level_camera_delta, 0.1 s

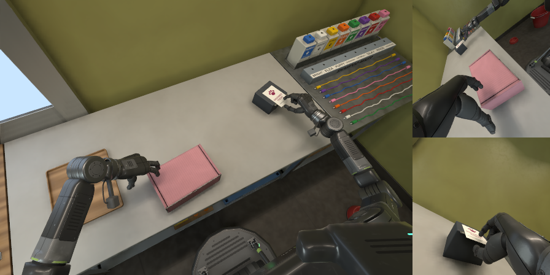R 406 779 641, -55 62 57, -28 -77 57, 12, tips 15 27 123, 15 65 125, 7 44 74, -10 40 65, -21 39 59. L -188 720 240, -2 100 -1, -84 -2 -54, 86, tips 15 4 124, 24 -95 125, 6 -98 125, -10 -41 66, -21 -39 60. Base. Camera 859, 3 87 49, 100 -4 0

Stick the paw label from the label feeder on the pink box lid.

R500500500500500500499t500501500i500498500m500500501r500500500l500500501 L500500500500500500482t500492500i500512500m500512500r500500499l500500500 B500500500
